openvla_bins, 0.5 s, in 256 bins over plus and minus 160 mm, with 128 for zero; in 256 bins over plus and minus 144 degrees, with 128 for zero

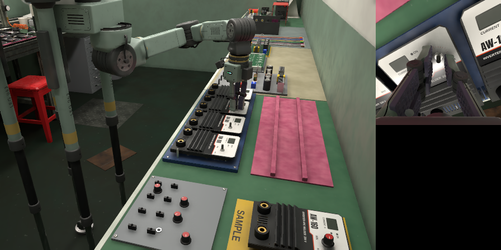R 160 -68 1049, 0 89 45, -70 33 -64, 17. Base. Camera 1264, 0 -89 -45

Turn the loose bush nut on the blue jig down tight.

127 131 123 128 79 103 36 128 128 128
